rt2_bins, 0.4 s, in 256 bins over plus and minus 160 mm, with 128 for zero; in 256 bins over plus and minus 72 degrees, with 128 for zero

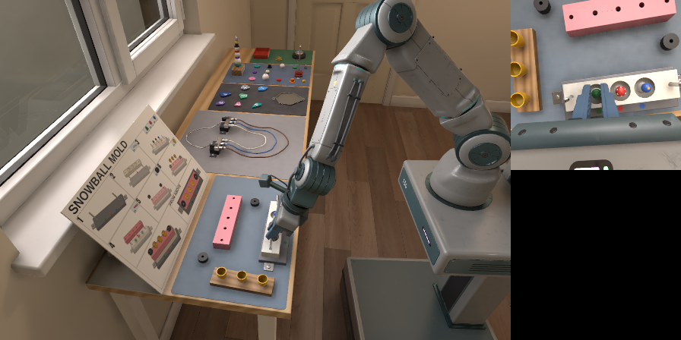R 565 143 51, 41 -7 -91, -16 -99 0, 13. Base. Camera 556 713 740, 6 -76 -64, -100 -6 -3

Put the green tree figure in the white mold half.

0 128 128 126 128 128 128 229 128 128 128
